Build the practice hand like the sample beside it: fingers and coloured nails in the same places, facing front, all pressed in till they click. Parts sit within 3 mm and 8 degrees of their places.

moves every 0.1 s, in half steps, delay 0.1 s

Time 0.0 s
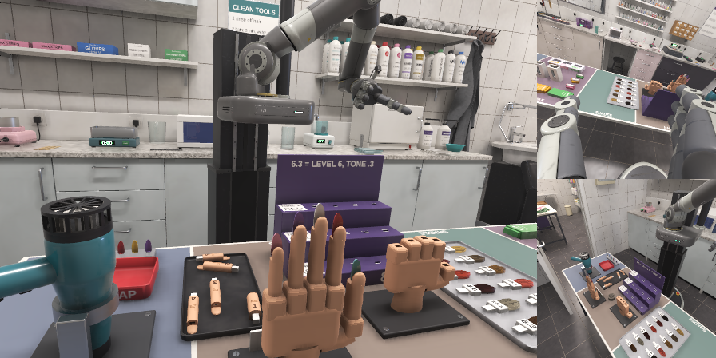C513 R597492510524532408407480469152t500408676i530590678m500590678r470590678e566408497

hold
Ri500503499r500503499
Ri500513494r500513494
Ri500520490r500520490
Ri500528482r500528482
Ri500522485r500522485
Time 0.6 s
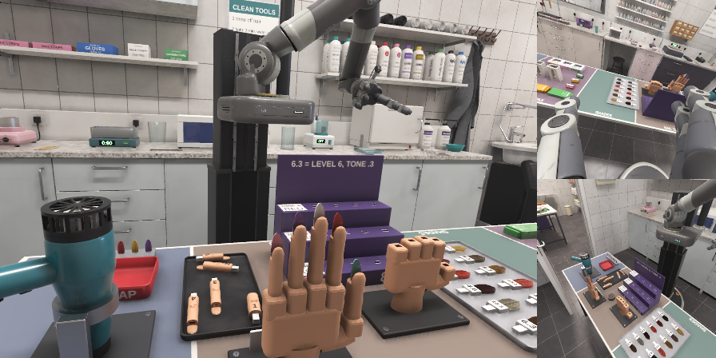C513 R597492510524532408407480469152t500408676i530609669m500590678r470609669e566408497

Ri500515489r500515489
Ri500508494r500508494
hold
Rt500501500m500499500
R496502493t500509500m500491500
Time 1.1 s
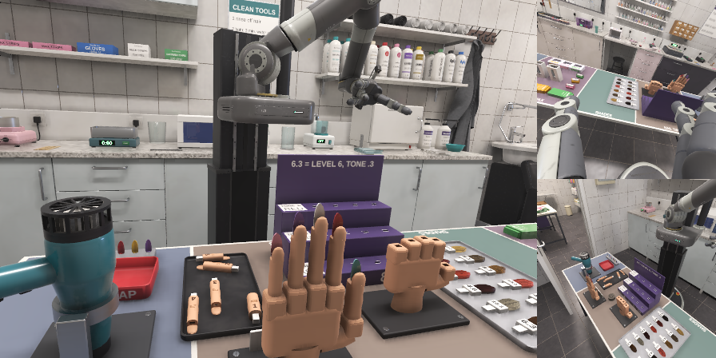C513 R597492510524532408407480469152t500407676i530624658m500590678r470624658e566408497

R489504480t500512500m500488500
R489504478t500511500m500489500
R495502488t500509499m500490499
Rt500508499m500489499
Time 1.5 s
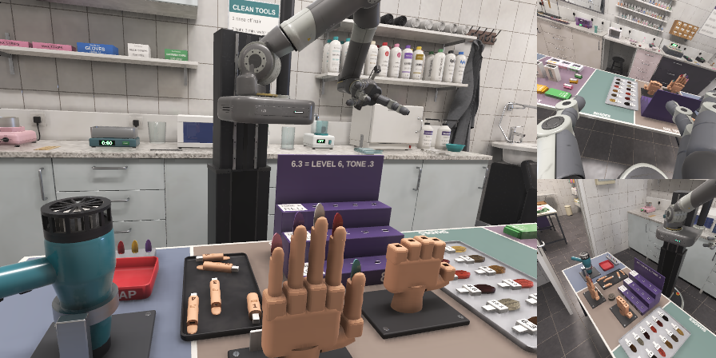C513 R595493506524532408407480469137t500418676i530623658m500579679r470623658e566408494

Rt500507500m500489500
Rt500507500m500488500
Rt500507500m500488500
Rt500507500m500488500
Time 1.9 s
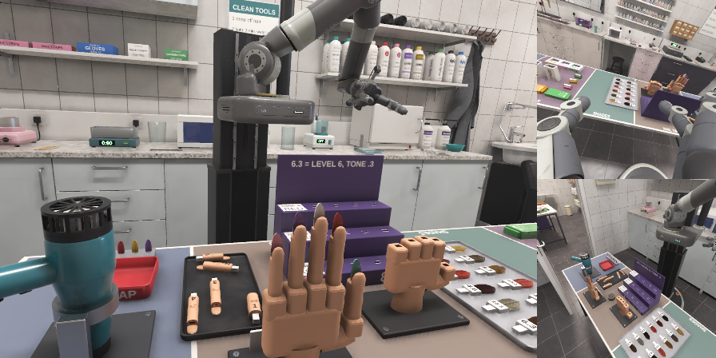C513 R595493506524532408407480469113t500427676i530623658m500564678r470623658e566408494

Rt500508500m500488500
Rt500508500m500488500
Rt500509500m500488500
R499500496t500510500m500488500
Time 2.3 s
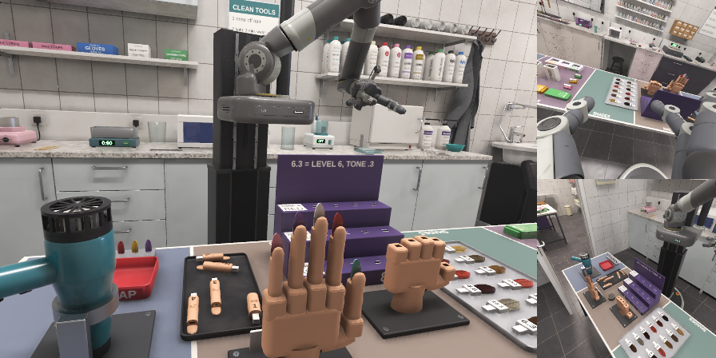C513 R595493506524532408407480469091t500435676i530623658m500549678r470623658e566408494

R500502492499502502500t500510500m500488500
R504502485498502506500t500510500m500488500
R507502477500504508500t500509500m500488500
R505504468500506508500t500511500m500488500
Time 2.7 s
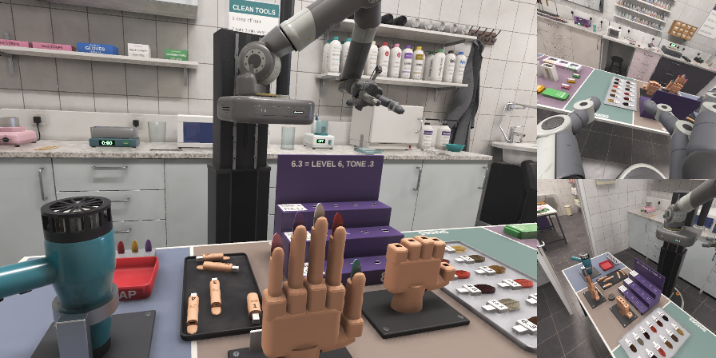C513 R596493504522532408407477470066t500446676i530623658m500536678r470623658e566408492

R505506462499506510500t500511500m500495500
R507506454500508515500t500512500m500495500
R508506448501508517500t500512500m500497500e490494470
R506510441501510517500t500513500e486492469
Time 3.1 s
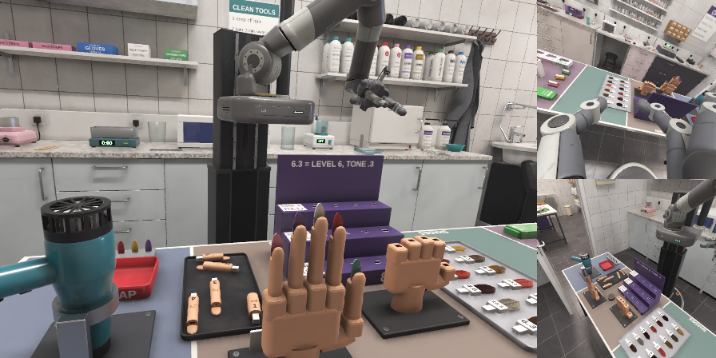C513 R597495495513534407408468475046t500458676i530623658m500527678r470623658e565408485

R503512437503510518500t500513499e486496463
R501514430505512520500t500508498i500500499m500488497r500500499e485498456
R497516422507514521500t500503499i500501499m500499500r500501499e482496453
R494520419511514522500t500507498i500501499m500491497r500501499e478496452
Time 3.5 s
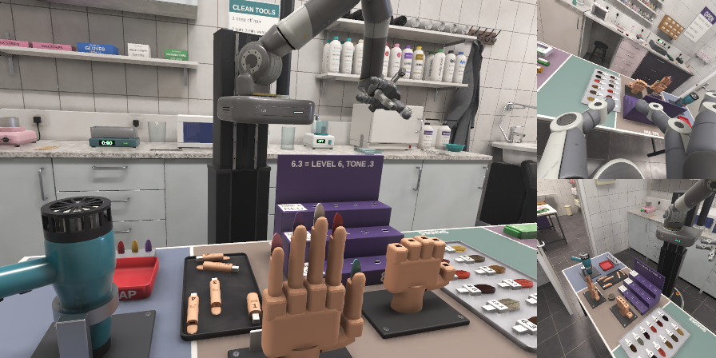C513 R597498480500538407412456482027t500470675i530622659m500521677r470622659e561407476

R488522416512514522500t500502500m500506501e475496449
R485524413515514521500t500502501i500504496m500505501r500504496e471496448
R480526409517516519500e467494447
R474528407520518518500i500504496r500504496e463494448
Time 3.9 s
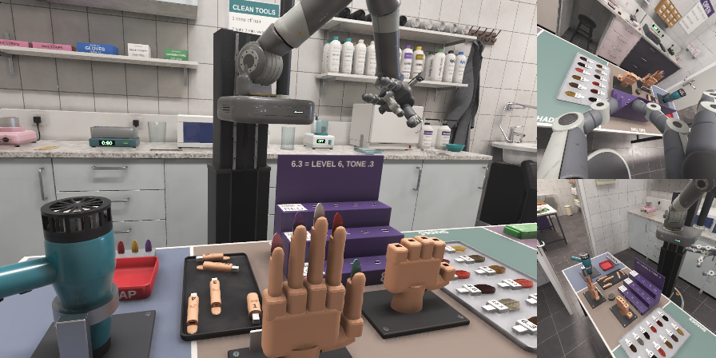C513 R594503461483545413419443486027t500473675i530622660m500523678r470622660e555406465

R468530408522518517500i500505496r500505496e461494447
R462532408525518515500e457494446
R459534411526518511500i500503497r500503497e452494449
R454536412527520508500e450494450
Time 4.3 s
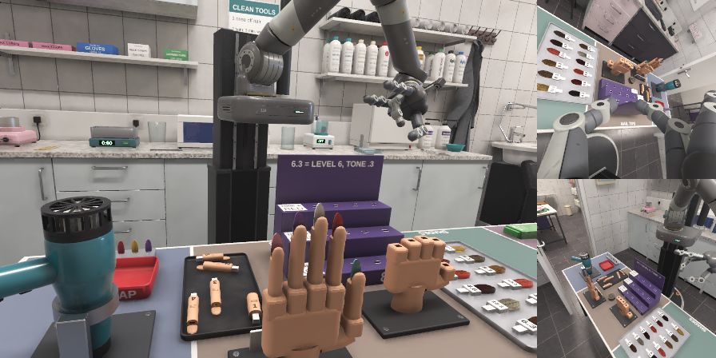C513 R586511440464556425425435487029t500473676i530625657m500525678r470625657e546405454

R451534416528520504500e445494451
R449534417529520500500e442492455
R446534420530520496500e441492458
R445534424527520491500e438492462
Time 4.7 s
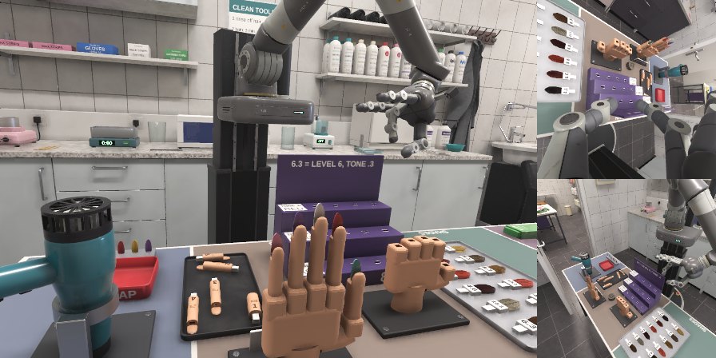C513 R575519422453569446424436484029t500473676i530625657m500525678r470625657e534404444

R446532427526520489500e437494466
R445528428525518486500e438494470
R447526431521518483500e437494472
R446524433518520480500e436494476
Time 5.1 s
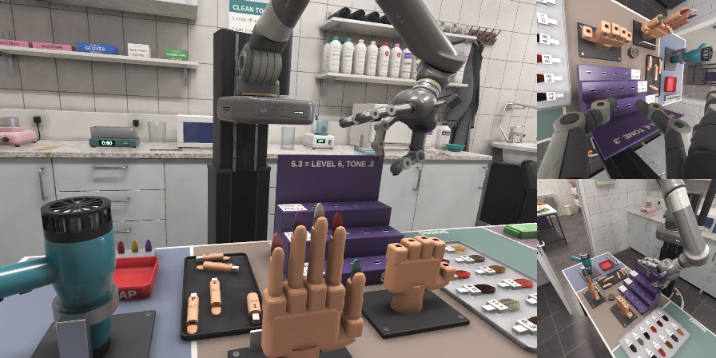C513 R563526406453582468417447485029t500473676i530625657m500525678r470625657e521403437

R448520433514520479500e437494480
R449516431512518479500e440494483
R450514434508518477500e441494488
R450510436507518477500e443494490
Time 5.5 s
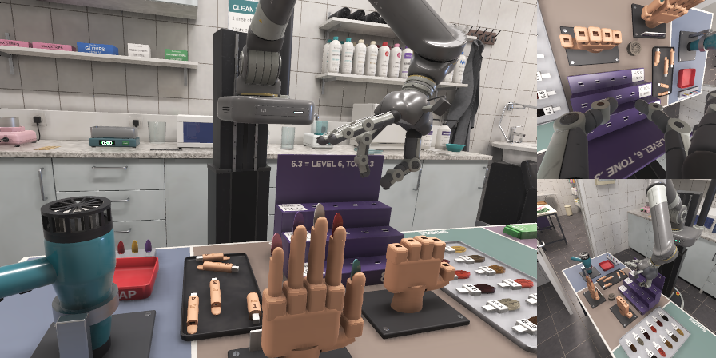C513 R552531392463591483408462493029t500473676i530625657m500525678r470625657e508402433

R450506436505516476500e444494492
R449504438500516477500e447494495
R450502440497516481500e451496498
R454498443497514482500e456496500
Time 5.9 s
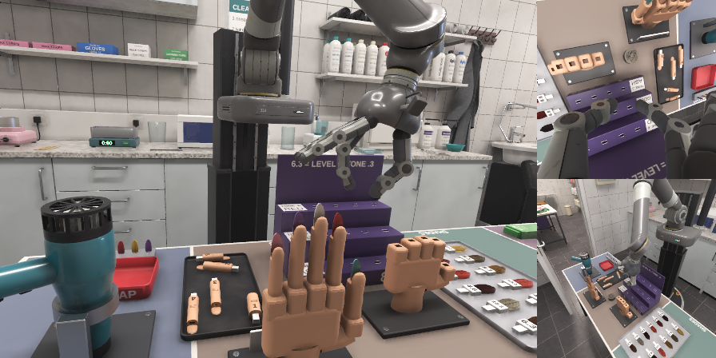C513 R541533378478597489403478505029t500473676i530625657m500525678r470625657e496401432

R455498448497514482500e460496501
R455496452494512484500e462496502
R457494455493510488500e466496503
R461494460493510490500e472496504
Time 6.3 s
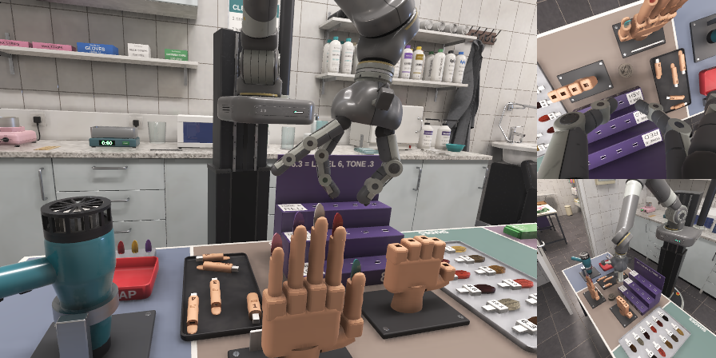C513 R531532366489599488402491515029t500473676i530625657m500525678r470625657e488401432

R466496465494508490500e476498504
R470496473496506493500e481498503
R477496479495506495500e484498504
R483496485497504495500e489498503
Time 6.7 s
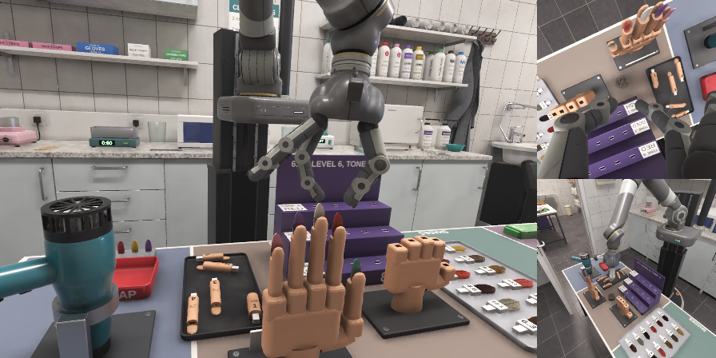C513 R524531359494599484402498521029t500473676i530625657m500525678r470625657e483400433

R490498491499502498500
hold
R500500500
hold
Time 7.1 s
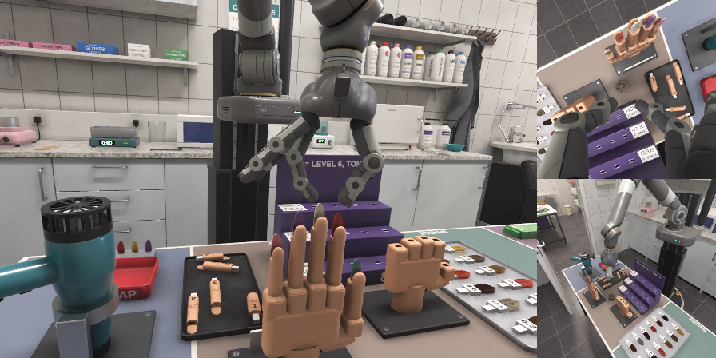C513 R522531357496599483403500523029t500473676i530625657m500525678r470625657e482400433

hold
R496494501505508495500
R489490501513516491500
R465492505519526478500
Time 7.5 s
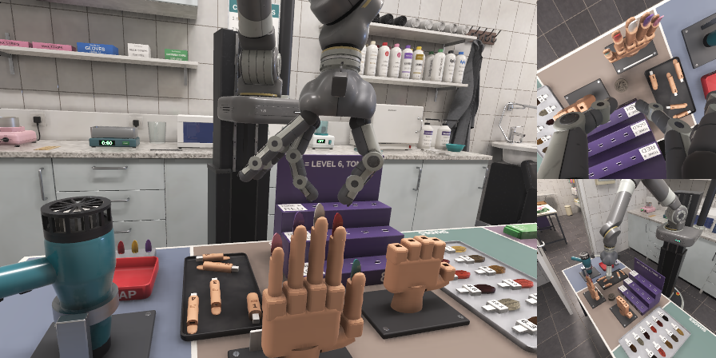C513 R521530358498599488404502529029t500473676i530625657m500525678r470625657e480401432

R440498512521534464500
R417512520513536454500e383510523
R408528532503536451500e381508537
R408542540495540459500
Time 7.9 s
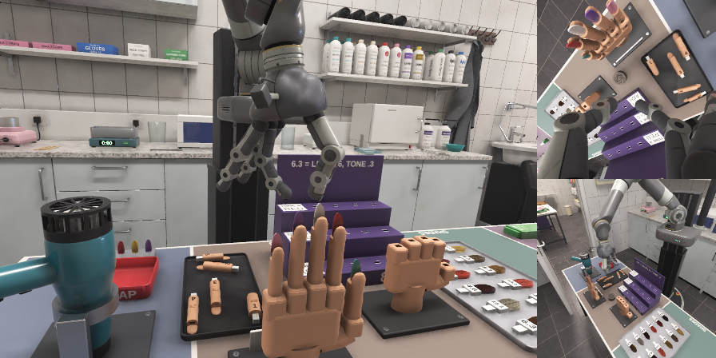C513 R506532362527596494419525554029t500473676i530625657m500525678r470625657e458403437

R410552545490542468500e390516550
R413562550496546476500e406522544
R414568555507550481500e418532533
R420570554521550483500e436536519
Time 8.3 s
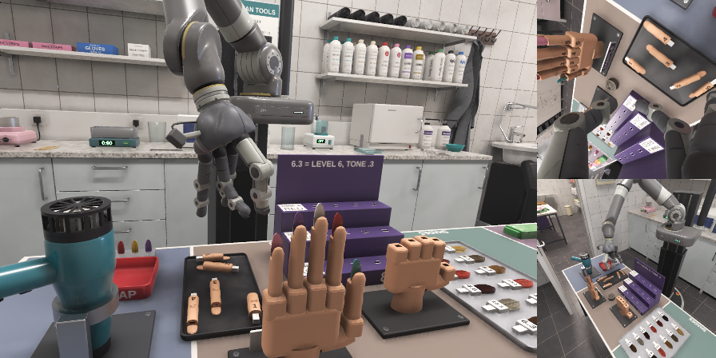C513 R487545373540590480449539577029t500473676i530625657m500525678r470625657e437408446

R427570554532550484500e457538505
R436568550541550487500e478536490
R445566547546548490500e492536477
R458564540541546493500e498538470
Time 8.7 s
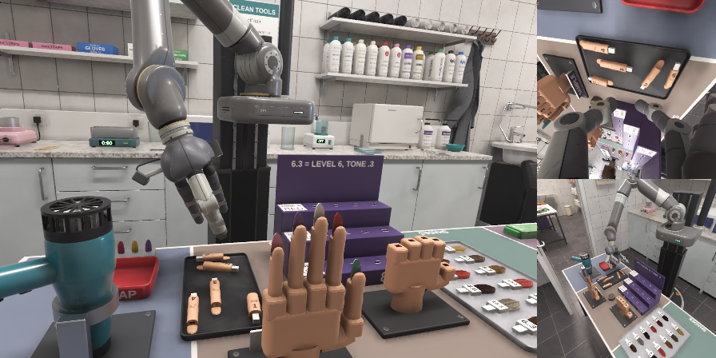C513 R472560384544589490487517598029t500473676i530625657m500525678r470625657e430417445

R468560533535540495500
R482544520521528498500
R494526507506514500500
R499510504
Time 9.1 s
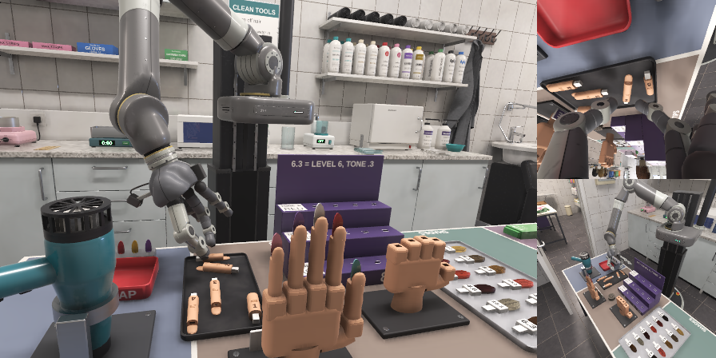C513 R468570389546589495510500600029t500473676i530625657m500525678r470625657e429423441

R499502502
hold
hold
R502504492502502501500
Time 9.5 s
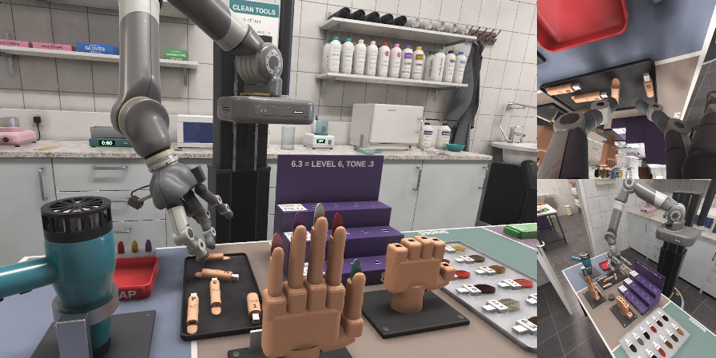C513 R468571389545589495510500600029t500473676i530625657m500525678r470625657e429423441

R502512484502506501500
R504524472500508500500
R505530468500508500500
R504532480500506500500
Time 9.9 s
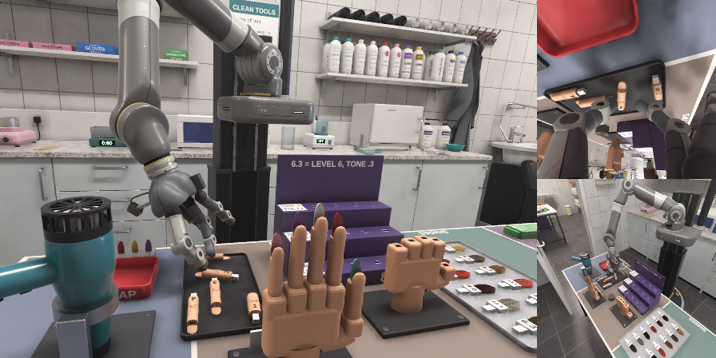C513 R468575385545589494514500599029t500473676i530625657m500525678r470625657e430426438

R502528494
R500520500
R498510499
R500504500
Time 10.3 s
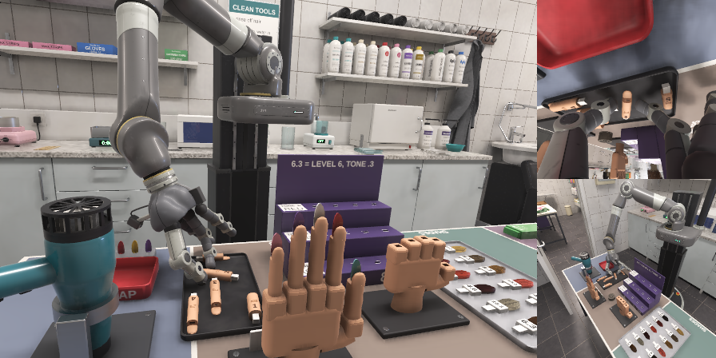C513 R469580383545589493516500599028t500473676i530625657m500525678r470625657e430432435

hold
hold
Rt500505500m500495500
hold
Rt500505500
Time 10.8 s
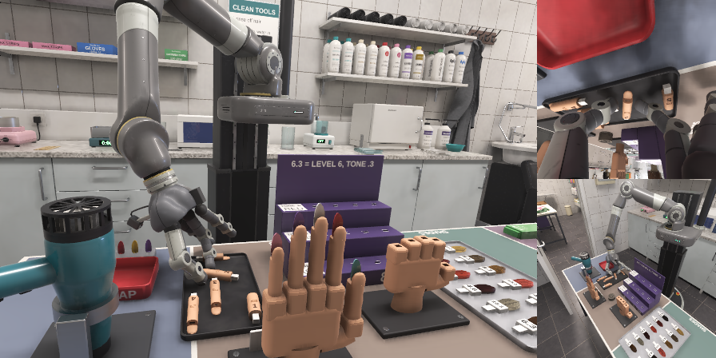C513 R469580383545589493516500599025t500474676i530625657m500523678r470625657e429432435

Rt500505500m500495500
Rt500505500m500495500
Rt500505500m500495500
Rt500505500m500495500
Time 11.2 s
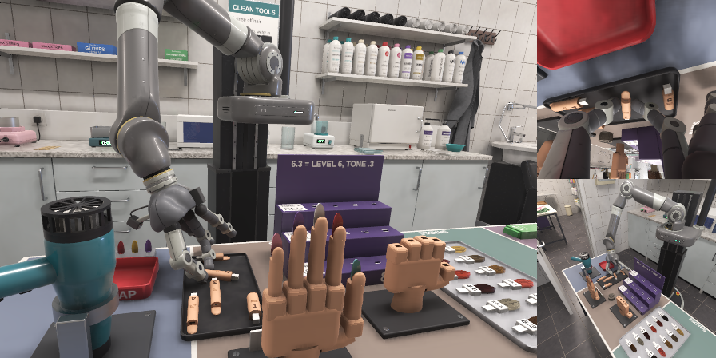C513 R468580382545589492516500599015t500479676i530625657m500517678r470625657e429432435

Rt500502499i500499501m500497499r500499501
Rt500505498i500496504m500493497r500496504
Rt500507497i500493506m500489495r500493506
Rt500508497i500493506m500489495r500493506
R501498502t500509497i500492506m500489496r500492506
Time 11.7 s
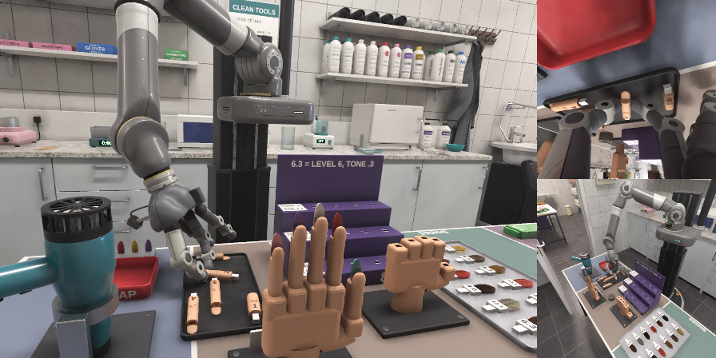C513 R468580382545589492516500599012t500480676i530619662m500516678r470619662e429432435

R501486502i500492506r500492506
R499468502t500507498i500492506m500491497r500492506
R499460502t500504499i500492505m500494498r500492505e504468514
R500466500i500493504m500495498r500493504e503474513
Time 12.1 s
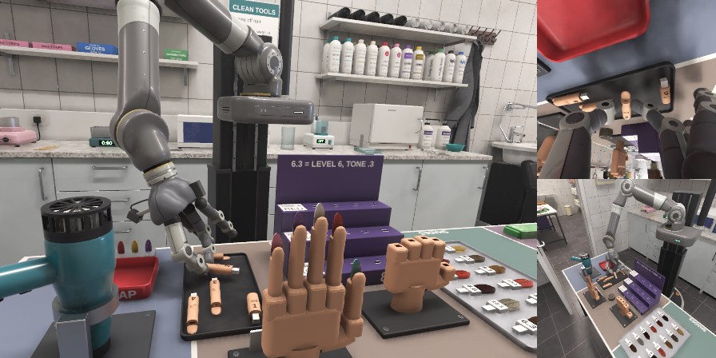C513 R468574383545589493516500599012t500480676i530610668m500516678r470610668e430427437

R500478500i500497502r500497502e502484507
Ri500498501r500498501e501492502
hold
hold
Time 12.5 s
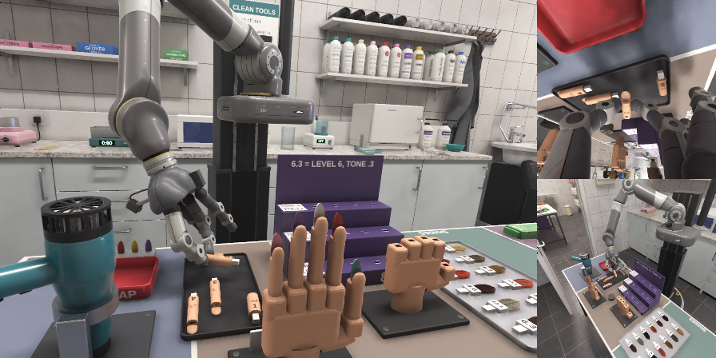C513 R468572383545589493516500599013t500480676i530606671m500517678r470606671e431425438

R502492499501500502500i500501499r500501499
R505480497500498506500
R515462490500486515500
R528450483502472523500
R544448475501454527500m500494498e608446470
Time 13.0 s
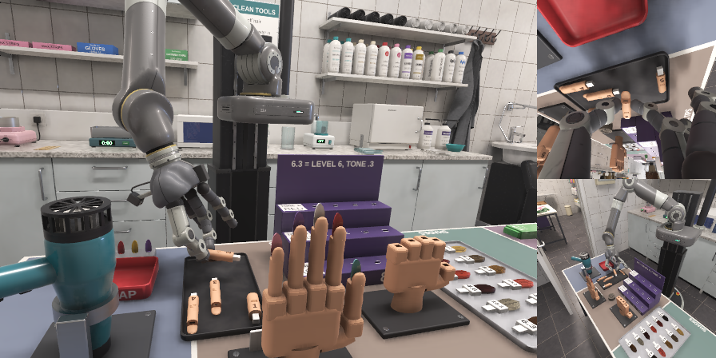C513 R470566382538592496509501600013t500480676i530607670m500517678r470607670e443416435

R551452473499440527500t500505498i500498501m500493497r500498501e605458474
R553456473495436526500t500506498i500496503m500491497r500496503e602466479
R555460474493434525500i500493504m500490497r500493504e593470487
R560464478489434524500t500507497i500492504m500489496r500492504
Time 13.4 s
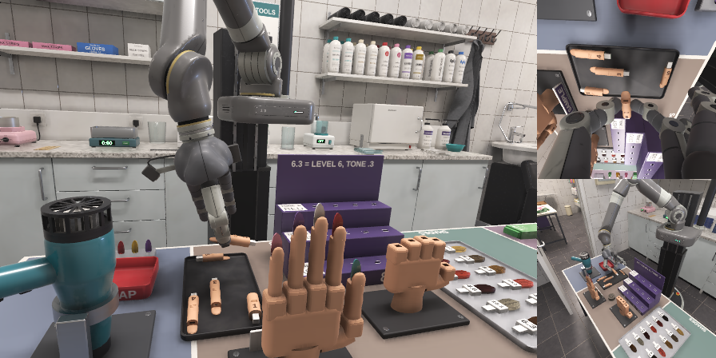C513 R481556376519598506465501594013t500480676i530605671m500516678r470605671e464408430

R562466478486434521500t500508497m500488496
R564466481484436518500i500495502r500495502
R566466481481436517500
R569468482477436514500i500497502r500497502e557470520
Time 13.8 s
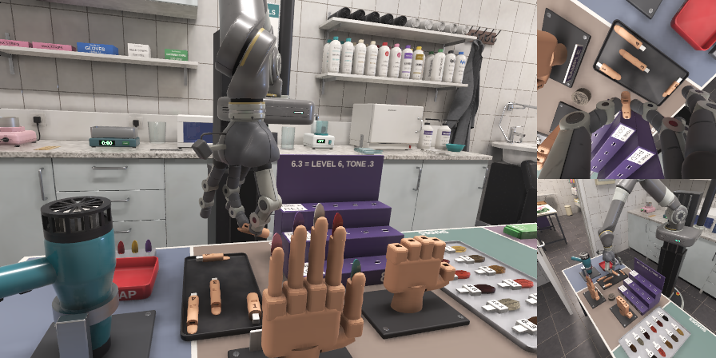C513 R494548371501600499424501565012t500481676i530597675m500516678r470597675e481401432

R573468485476438512500e547470524
R575468486474440509500e546470530
R577468486471442506500
R580468489470444502500
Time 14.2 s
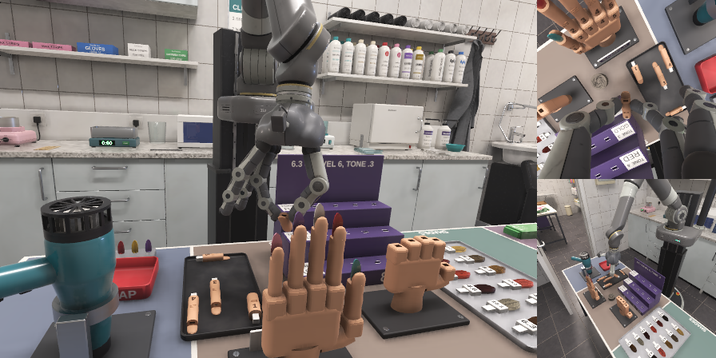C513 R511541367498598479402502521012t500481676i530595676m500516678r470595676e491394439

R581470492469448500500
R570476495474460497500
R561482498479470494500
R552484498481476495500
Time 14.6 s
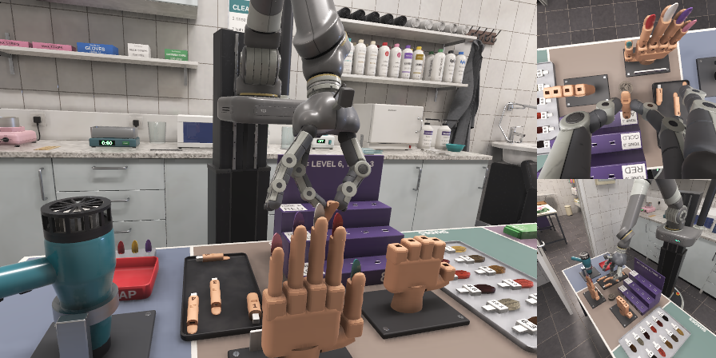C513 R528535365509591460401503485012t500481676i530595676m500516678r470595676e502390445

R552486500481478495500m500489496
R554486501481482493500t500505498m500493497
R551488502481484493500t500504499i500503498m500494498r500503498e560502523
R553486503480486490500t500503499i500507496m500495498r500507496e549504518
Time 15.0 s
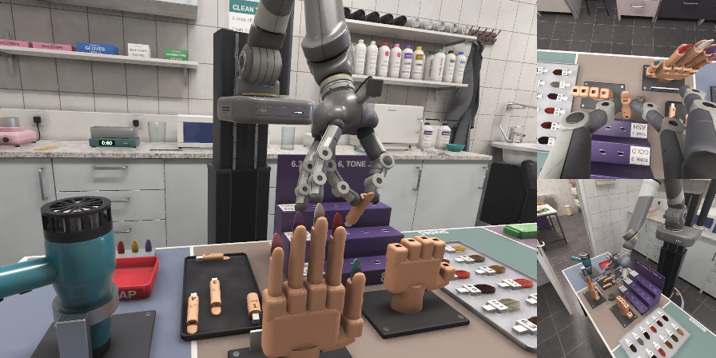C513 R540532365521584450405505469012t500480676i530595676m500516678r470595676e517389451

R563488505476488489500i500508496r500508496e557510520
R575488507473490486500i500508496m500494498r500508496e561516519
R576492511473498486500t500505498i500504498m500493497r500504498e571522522
R569496513473508486500t500506498i500499500m500491497r500499500
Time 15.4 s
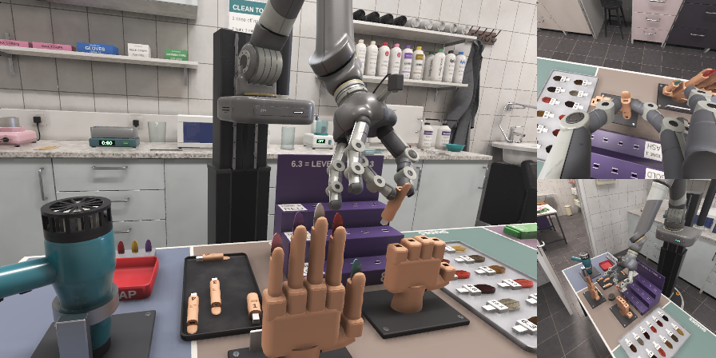C513 R555529366533571438409507460013t500480676i530603672m500517678r470603672e530392456

R561502513474516489500i500495502m500490496r500495502
R554506513476522489500t500507497i500494503m500489496r500494503
R546510515474522489500t500508497i500495503m500488495r500495503
R535514514474518490500i500496502r500496502
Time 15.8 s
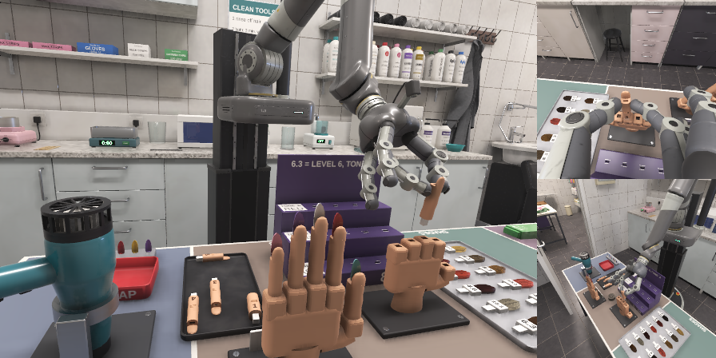C513 R568528368530556422405508469012t500480676i530599674m500516678r470599674e549401463

R518516509483512495500i500497502r500497502
R505516504492506498500
R498510499t500506498i500498501m500490497r500498501
Rt500504499i500500499m500494498r500500499
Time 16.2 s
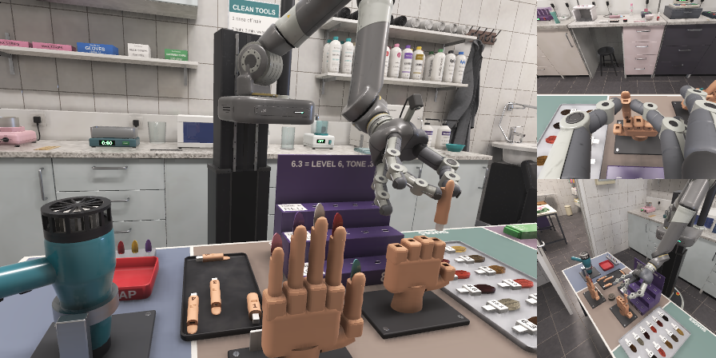C513 R571531370526546415403508475012t500481676i530596676m500516678r470596676e556408465

Rt500503499i500505497m500495498r500505497
Ri500509496r500509496
Ri500509496r500509496
R498506501498500499500i500507497r500507497
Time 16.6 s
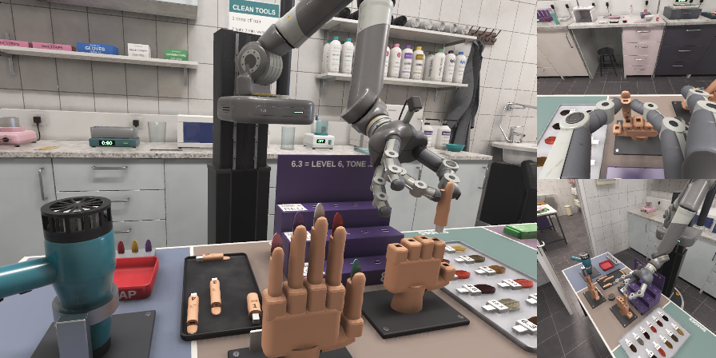C513 R571531370526546415403508475013t500480676i530601673m500517678r470601673e556408465

R499512504
R499516504499498498500
R499516502e512516495
R498514501i500501499r500501499
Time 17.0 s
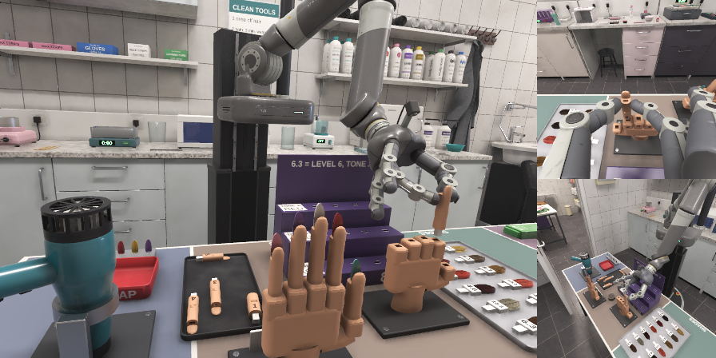C513 R571534370527545414404509475013t500480676i530606671m500517678r470606671e558411464

R500508500
R500504500
hold
hold
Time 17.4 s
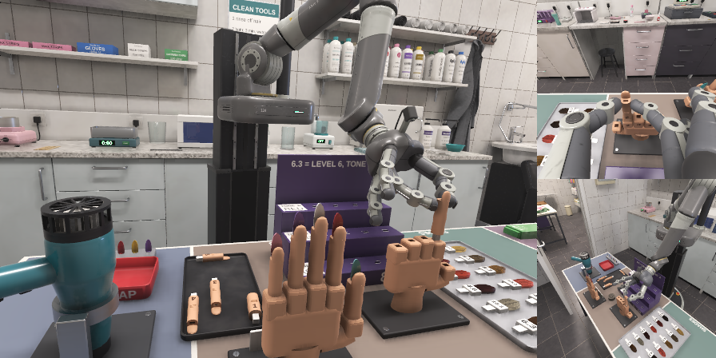C513 R571536370527544415404509474013t500480676i530607670m500517678r470607670e559412463

hold
R500504500
R500506500
R500508500
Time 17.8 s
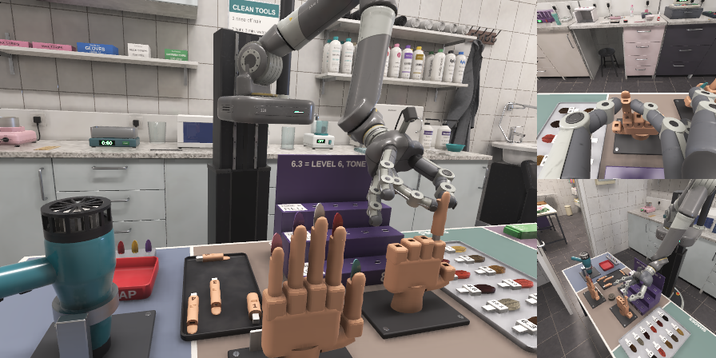C513 R571536370527544415404509474013t500480676i530607670m500517678r470607670e559413463

R500508500
hold
hold
hold
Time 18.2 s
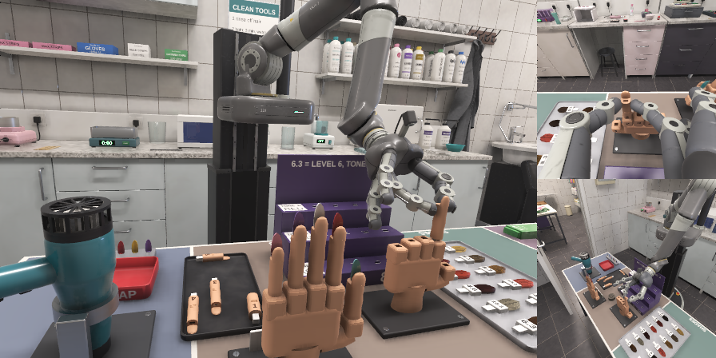C513 R571538370527544415404509474013t500480676i530607670m500517678r470607670e560414462

Rt500502499m500497499
Rt500501500m500499500
Rt500498500m500502500
Rt500497500m500503500
Rt500496500m500504500
